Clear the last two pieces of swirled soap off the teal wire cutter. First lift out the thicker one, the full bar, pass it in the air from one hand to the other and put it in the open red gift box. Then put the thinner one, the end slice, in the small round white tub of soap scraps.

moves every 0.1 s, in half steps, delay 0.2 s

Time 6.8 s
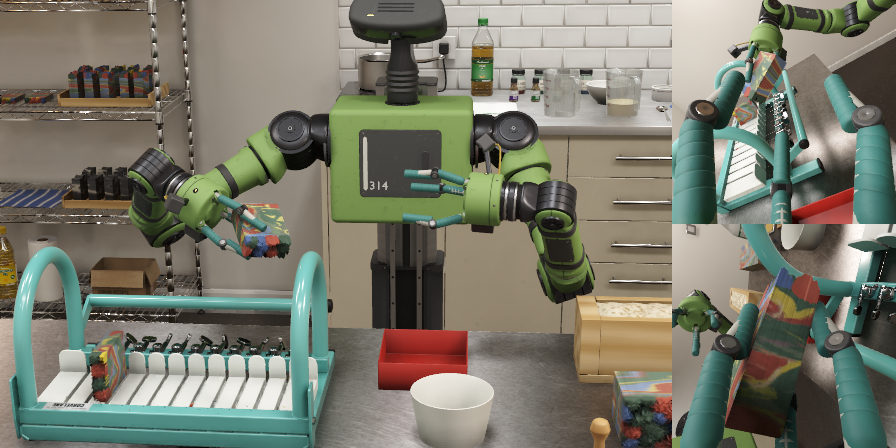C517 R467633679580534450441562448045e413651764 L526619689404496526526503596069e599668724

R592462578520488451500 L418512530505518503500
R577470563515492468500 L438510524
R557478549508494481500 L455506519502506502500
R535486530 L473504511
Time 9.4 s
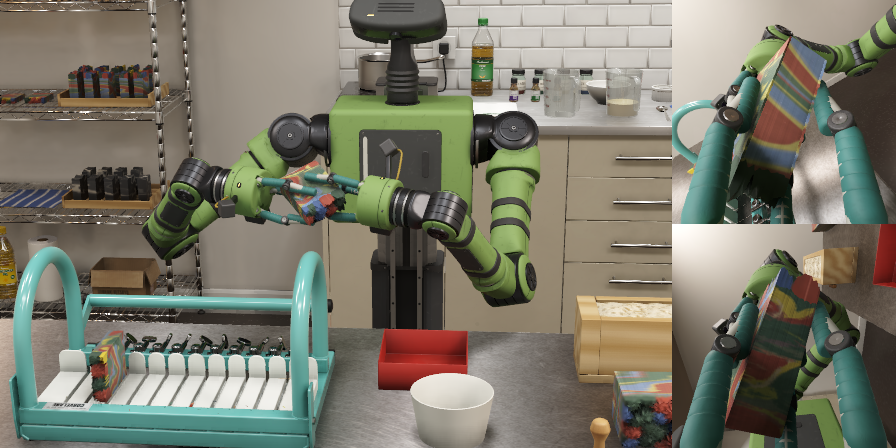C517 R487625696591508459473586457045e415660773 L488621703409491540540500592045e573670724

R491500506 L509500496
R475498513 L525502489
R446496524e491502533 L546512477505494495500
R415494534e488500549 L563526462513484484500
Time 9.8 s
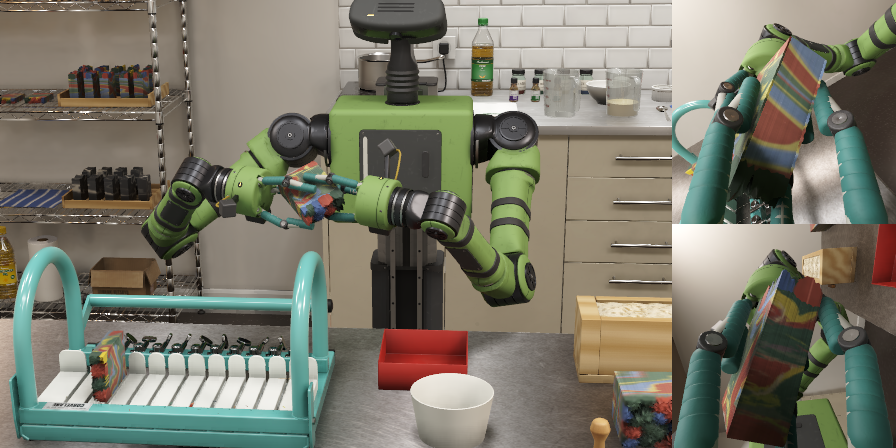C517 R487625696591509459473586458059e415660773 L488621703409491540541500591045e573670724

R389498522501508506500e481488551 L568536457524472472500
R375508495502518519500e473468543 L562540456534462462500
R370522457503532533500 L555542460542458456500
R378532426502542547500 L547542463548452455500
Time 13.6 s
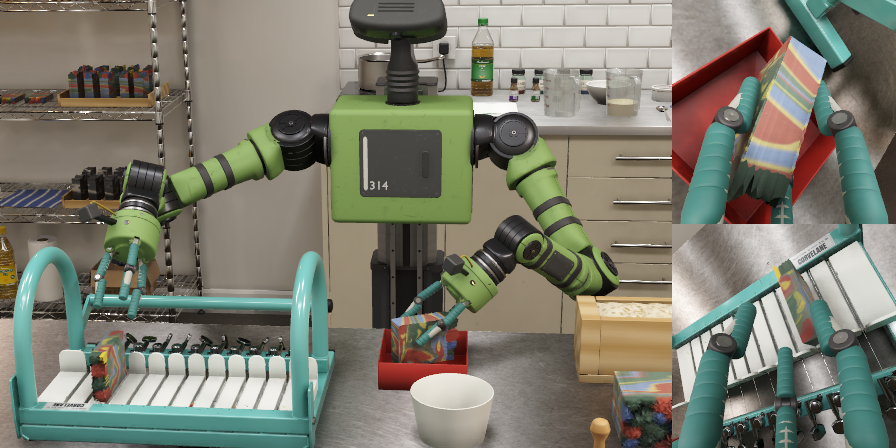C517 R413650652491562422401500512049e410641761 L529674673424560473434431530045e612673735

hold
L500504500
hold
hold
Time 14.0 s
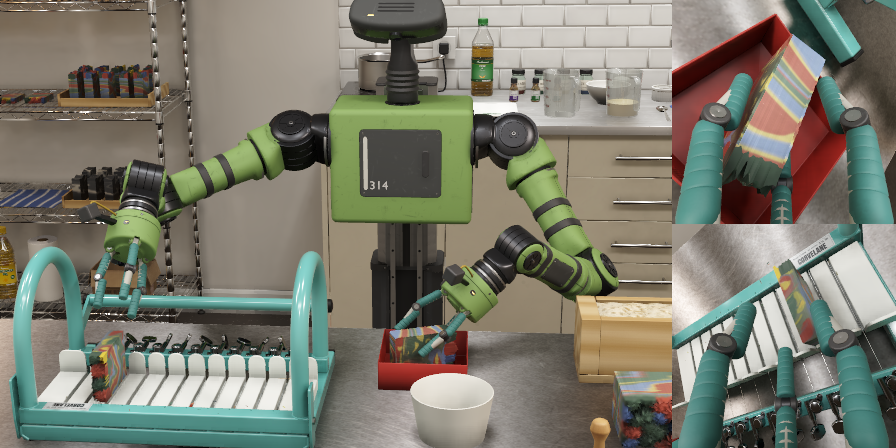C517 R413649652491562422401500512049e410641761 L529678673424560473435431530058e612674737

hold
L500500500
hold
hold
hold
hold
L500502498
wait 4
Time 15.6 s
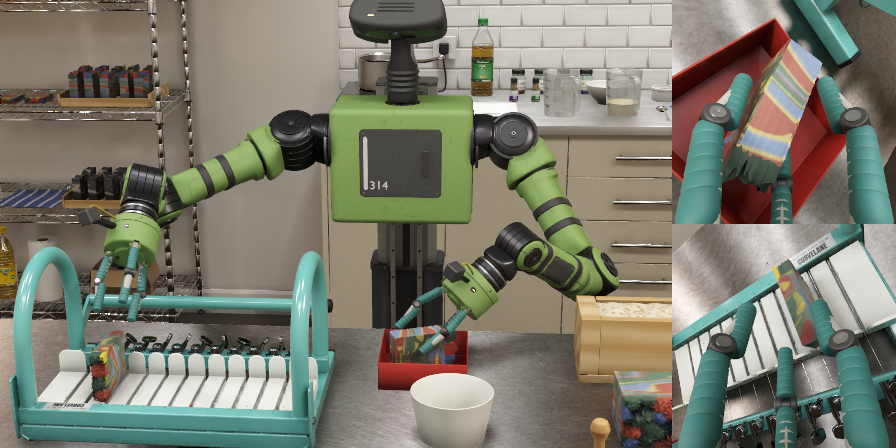C517 R413652651491562422401500511049e411641761 L529676673424560473435431530058e612674736

R496578458 L553378519
R497562467498500500500 L555380520
R497546477498500500471 L551388519e524452472
R497528487 L540410516
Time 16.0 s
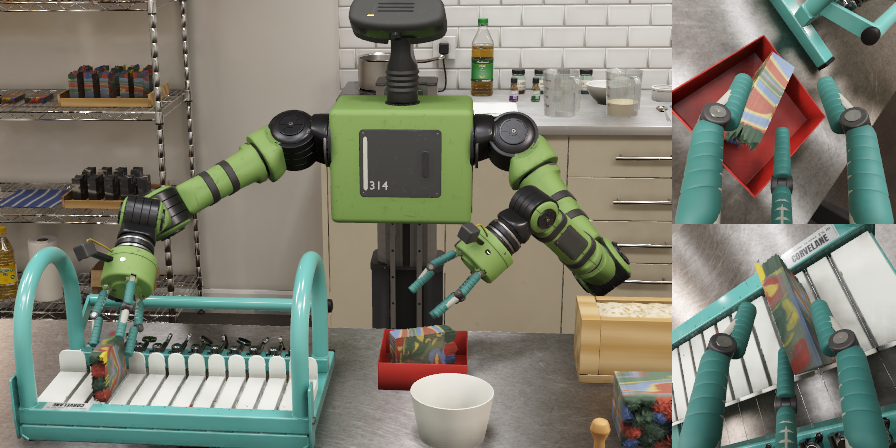C517 R412664644491562422401500511049e414646757 L536659675425560473434431530058e616668732

R495514493 L530432512
L517460508
hold
hold
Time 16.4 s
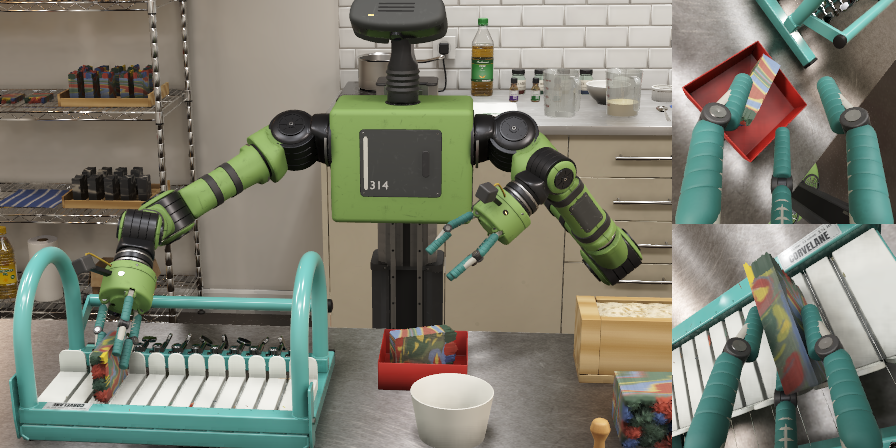C517 R412667642491561421401500511033e416648755 L542646678425560473434431530058e620661728

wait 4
L497502495
hold
hold
L497502495
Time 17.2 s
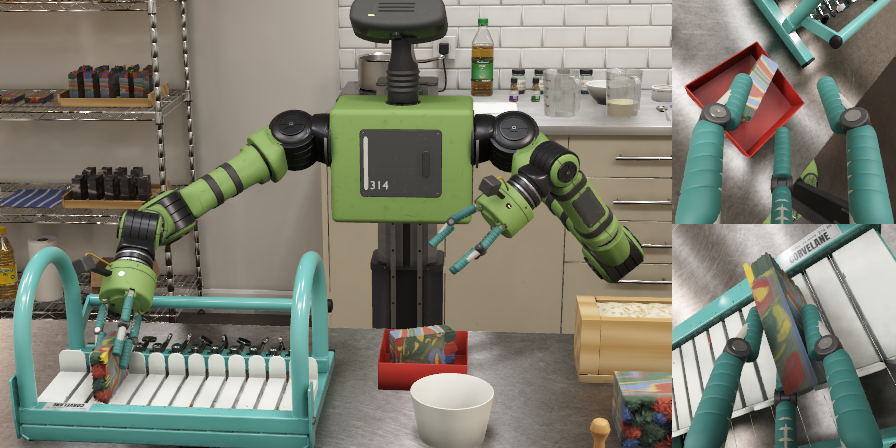C517 R412667642491561421401500512033e416648755 L543644678424560473435431530058e620660728

hold
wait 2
R498490498
R497468495
R500432492
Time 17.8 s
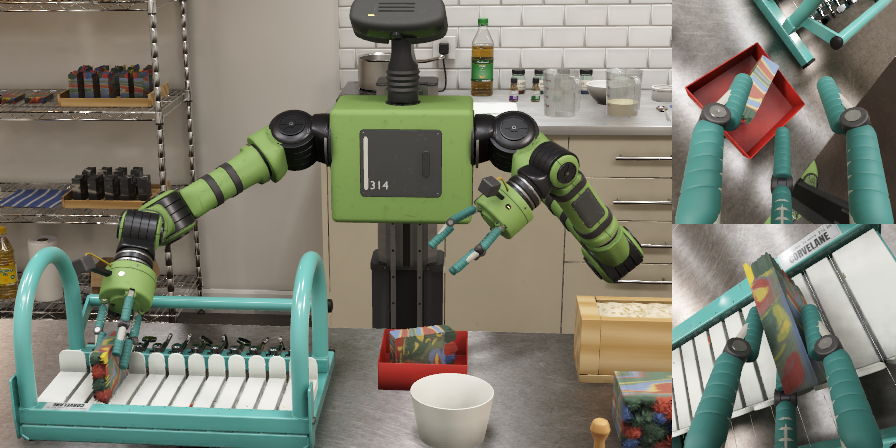C517 R412667642491561421401500512033e416648755 L543644678424560473435431530058e620660728

R506392491500498498500
R525366499499496487500
R545358507497494475500
R567362512499492457500
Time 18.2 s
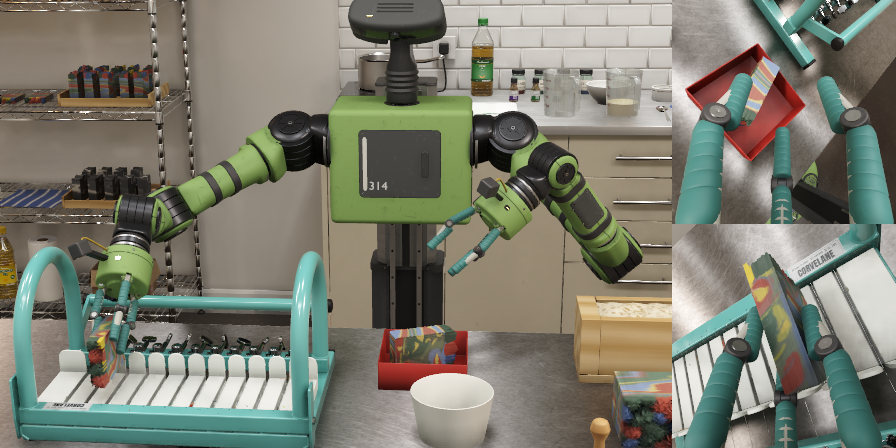C517 R412658641492562422401501511033e416645753 L542644677425560473434431530058e620660728

R583370513500494443500
R596382512504496429500
R605394507508498422500
R612406503513498419500
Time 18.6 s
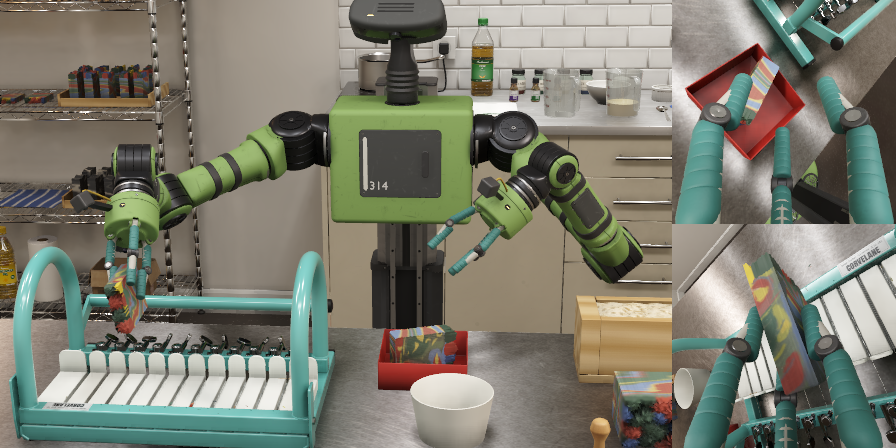C517 R421637642508561421403522508033e417638749 L542644677424560473434431530058e620660728

R617414498515500419500
R622422494519500420500
R628426492523500419500
R635428489526500422500e559482443
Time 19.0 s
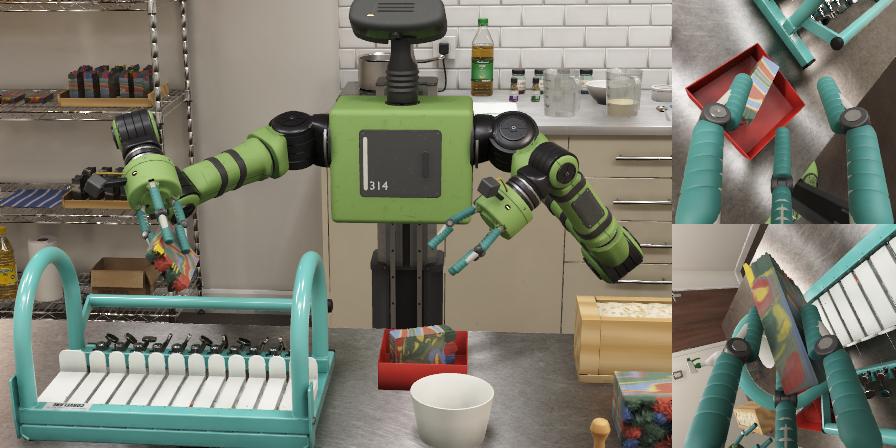C517 R438623643533558425420560510033e421633742 L542644677425560473434431530058e620660728

R640432486532500423500e565478440
R642434484535502430500e573480442
R645440481538504434500e572474446
R647446479541508441500
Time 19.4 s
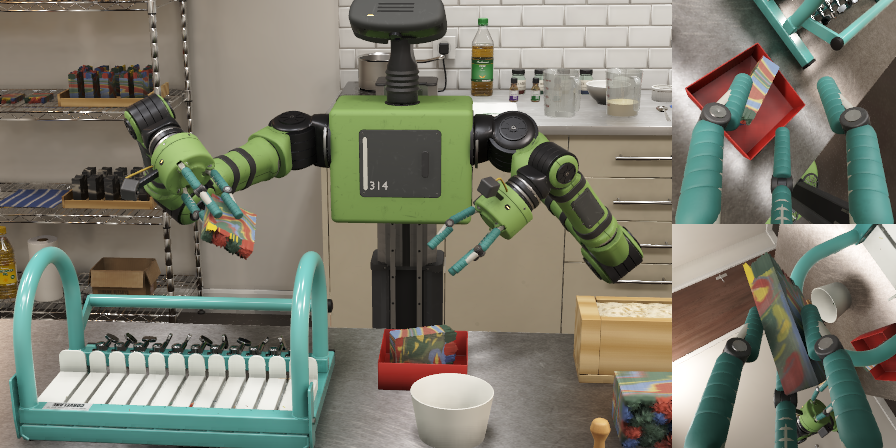C517 R458612641556549433451584521033e429630734 L542644677425560473434431530058e620660728

R650452478543512448500
R650464476548516455500
R650476474548520463500
R651496472549526469500
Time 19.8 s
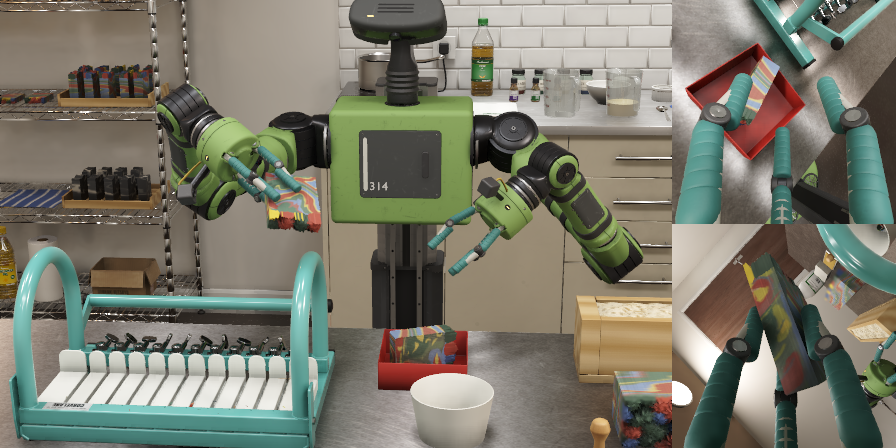C517 R481604638568544441480589542033e440626726 L542644677425560473434431530058e620660727

R649516471550532476500
R641542472551538482500
R630566472550542486500
R616588471549546488500
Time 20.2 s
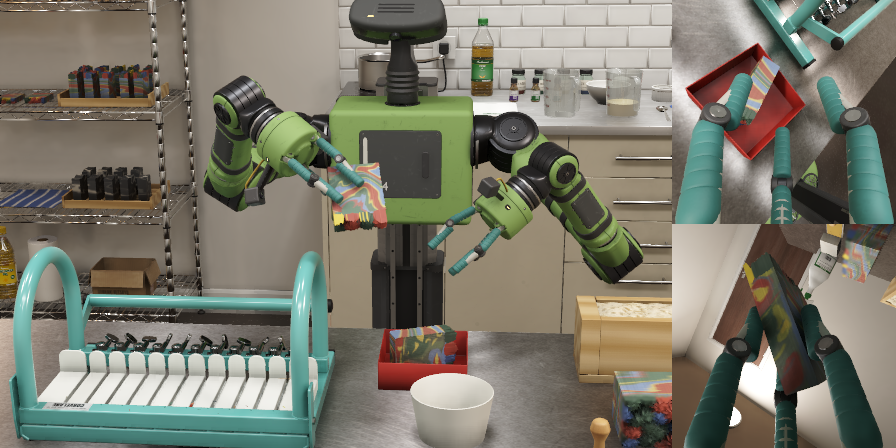C517 R503604633567548444500576565033e453620720 L542644677425560473434431530058e620660727

R602606472547548489500e584518487 Le500498500
R585622475547552491500
R572634476545554491500
R557640479538552494500
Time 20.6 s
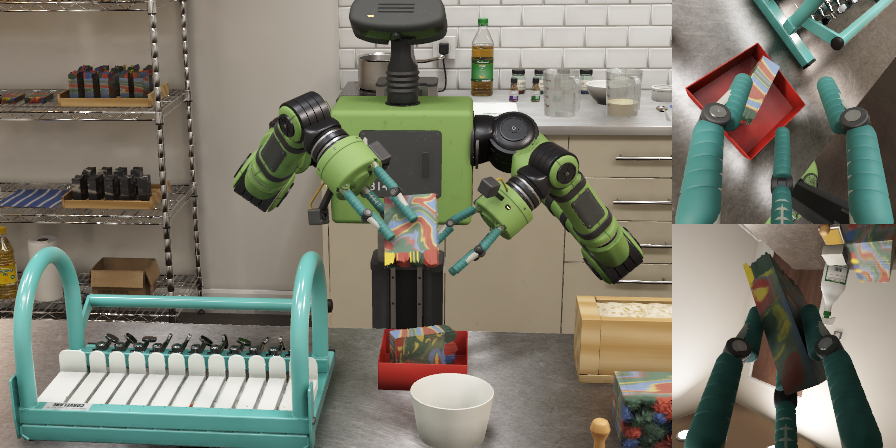C517 R520614629558558443519559579033e466620717 L542644677425560473434431530058e620660727

R549644480531548496500
R540638484522538501500
R534628485515530505500
R527602489
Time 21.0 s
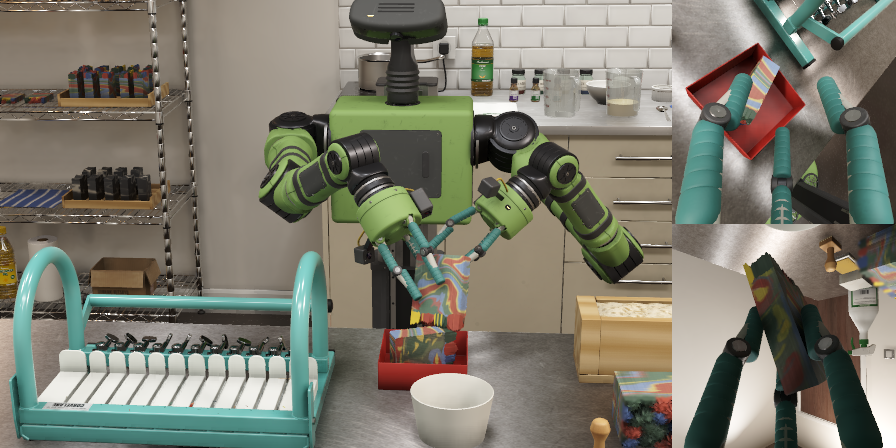C517 R531638625543569443545538581033e477625716 L542644677425560473434431530058e620660728

R520576492505510503500
R511546496
hold
hold
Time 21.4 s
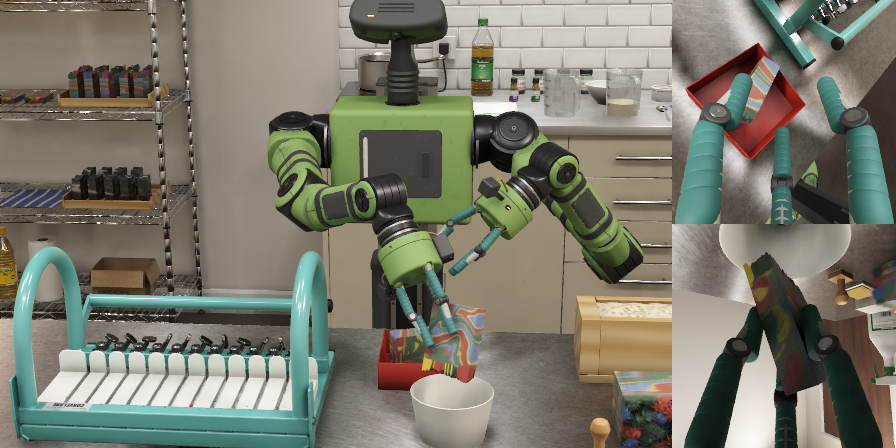C517 R535654623536574442553535577033e484629717 L543644677425560473434431530058e620660728

hold
hold
R502512500498500500500
R502530498498502502500
R502554498
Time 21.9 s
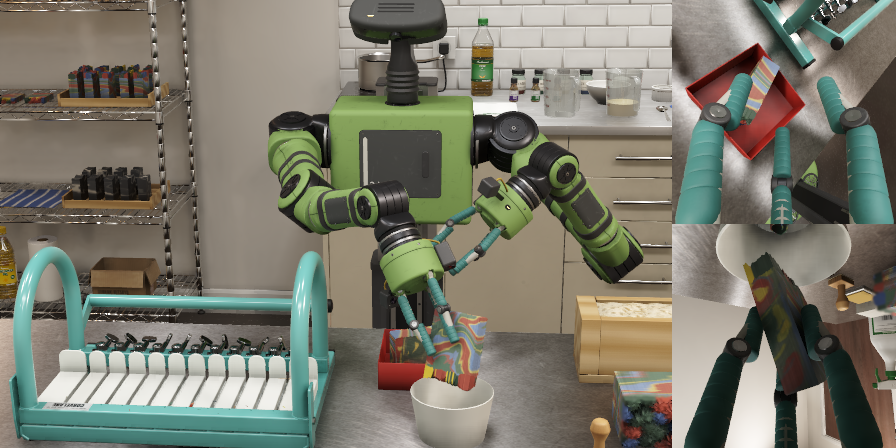C517 R535656623536574443553535577033e485630717 L542644677424560473434431530058e620660728

R500570498
R502574500
R500568500
R500554502
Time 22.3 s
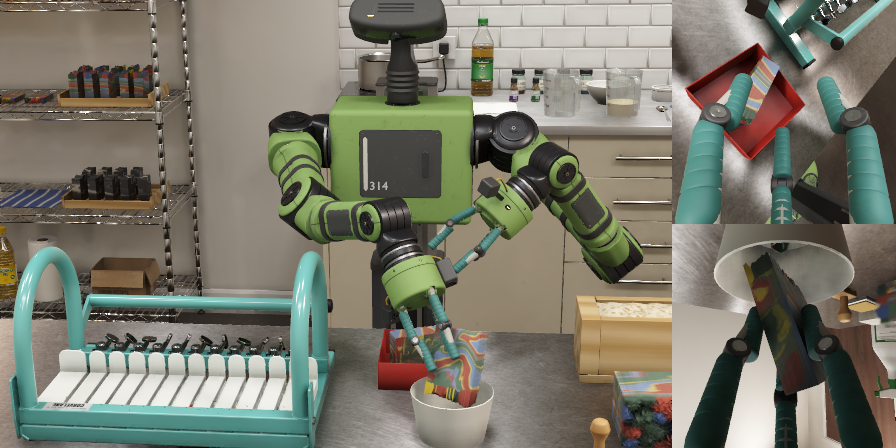C517 R536664623534574442553536577033e485633718 L542644677424560473434431530058e620660728

R498540500500500500513
R500524502
hold
hold
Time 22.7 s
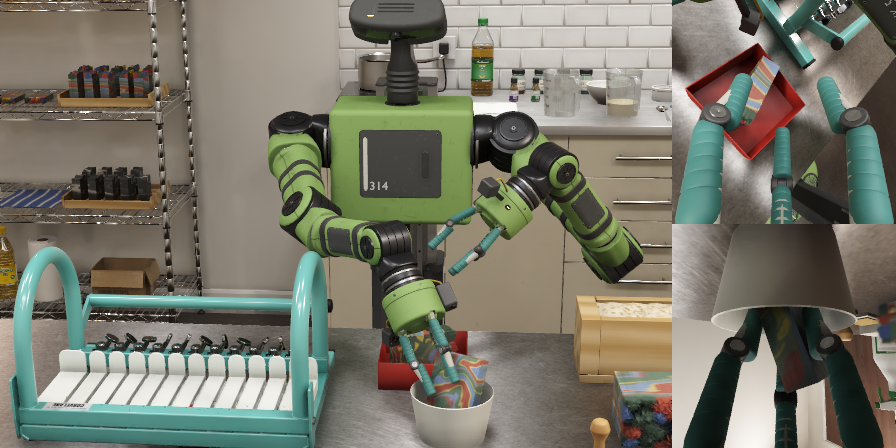C517 R536672623534573442553536577035e486638719 L542644677424560473434431530058e620660728

hold
hold
R503484507
R505466513
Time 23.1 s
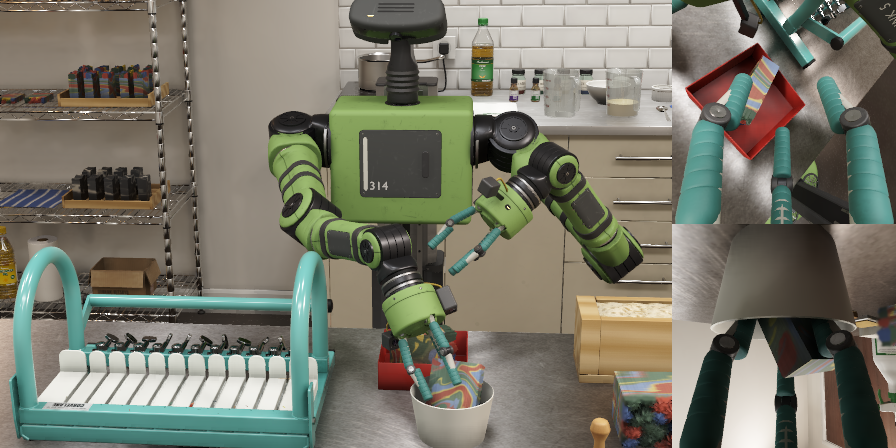C517 R536673623535573442553536577046e486638719 L542644677424560473434431530058e620660728

R511432525
R516406532
R517390534
R516390532
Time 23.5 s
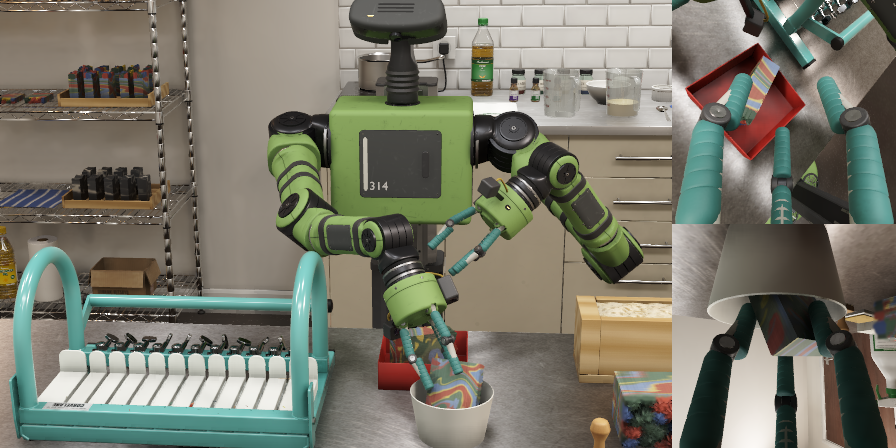C517 R537668625535574442553536577046e484639719 L542644677424560473434431530058e620660728

R513406525
R511428517
R506456509
hold
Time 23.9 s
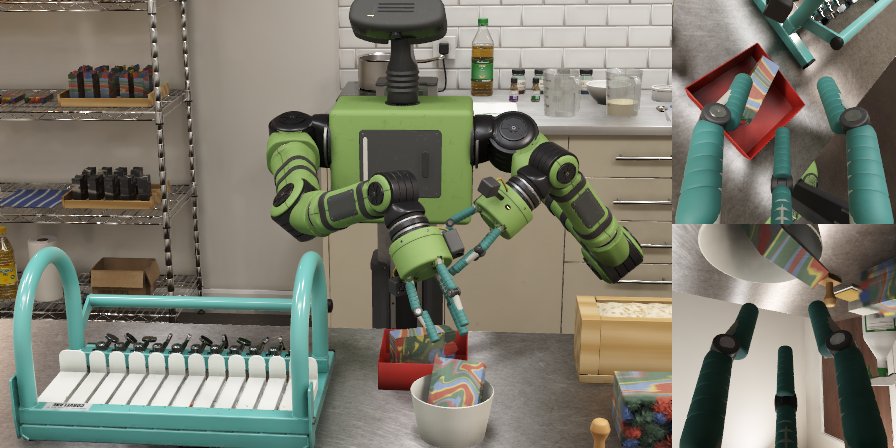C517 R539653630534573441553536577046e482634718 L542644677424560473434431530058e620660728

hold
hold
hold
hold
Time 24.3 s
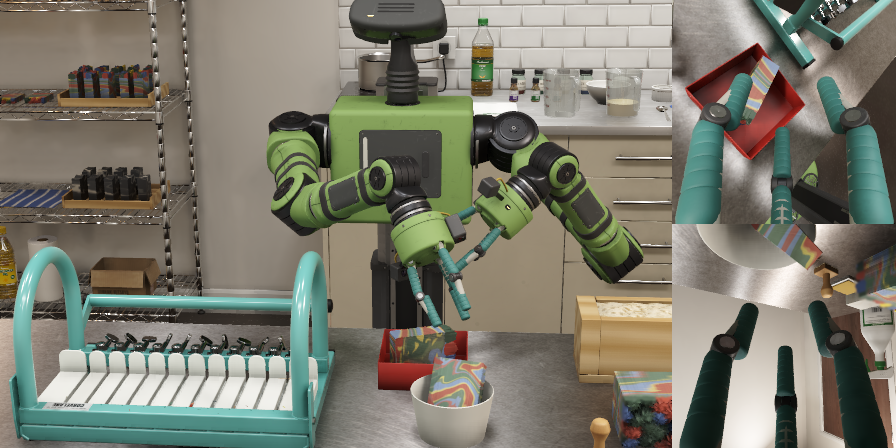C517 R539648631534574442553536577046e482631717 L542644677424560473434431530058e620660728

hold
hold
R500500500
hold
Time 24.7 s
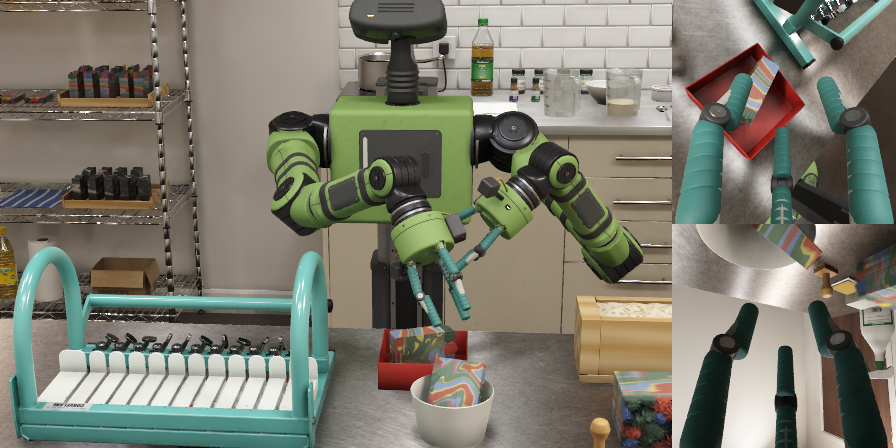C517 R539648631535574442553536577046e482631717 L542644677424560473434431530058e620660728

hold
hold
hold
hold
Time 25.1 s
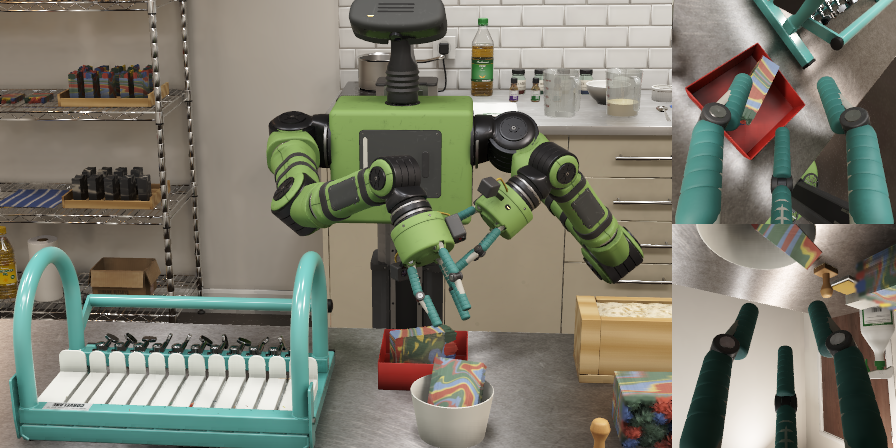C517 R539648631535574442553536577046e482631717 L542644677424560473434431530058e620660728

done
